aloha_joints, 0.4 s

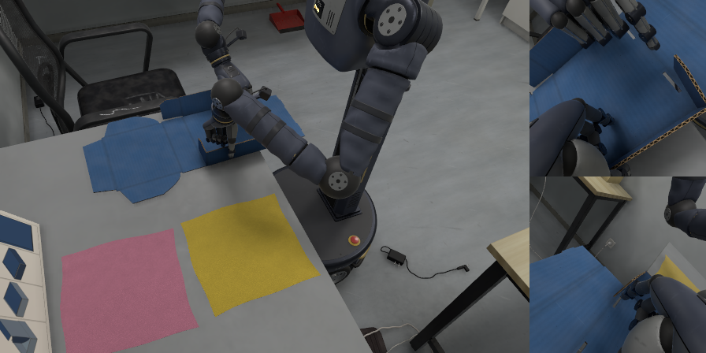R joints 49 49 -80 118 93 -52 -57, 313 -59 849, -5 15 -99, -34 93 16, 74, tips 13 -15 120, 16 106 123, 7 44 74, -10 40 66, -22 39 60. L joints 29 25 -48 111 49 -95 -29, 398 84 834, -2 35 -93, -6 93 35, 27, tips 12 -32 123, 15 -103 124, 6 -44 74, -10 -40 66, -22 -39 60. Torso joints 723. Base. Camera 621 798 1633, -27 -58 -77, -93 36 6
[0.514, 0.434, -0.831, 1.929, 0.850, -1.666, -0.509, 0.28, 0.012, -0.032, 0.123, 0.015, -0.103, 0.124, 0.006, -0.044, 0.074, -0.010, -0.040, 0.066, -0.022, -0.039, 0.060, 0.847, 0.850, -1.401, 2.056, 1.626, -0.899, -0.988, 0.77, 0.013, -0.015, 0.120, 0.016, 0.106, 0.123, 0.007, 0.044, 0.074, -0.010, 0.040, 0.066, -0.022, 0.039, 0.060, 0.723, 0.000, 0.000, 0.000]

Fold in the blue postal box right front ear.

[0.517, 0.428, -0.844, 1.915, 0.836, -1.674, -0.505, 0.28, 0.012, -0.032, 0.123, 0.015, -0.108, 0.122, 0.006, -0.044, 0.074, -0.010, -0.040, 0.067, -0.021, -0.039, 0.059, 0.857, 0.847, -1.400, 2.031, 1.648, -0.933, -1.027, 0.79, 0.014, -0.016, 0.120, 0.015, 0.106, 0.123, 0.007, 0.044, 0.073, -0.009, 0.040, 0.066, -0.021, 0.039, 0.060, 0.723, 0.000, 0.000, 0.000]
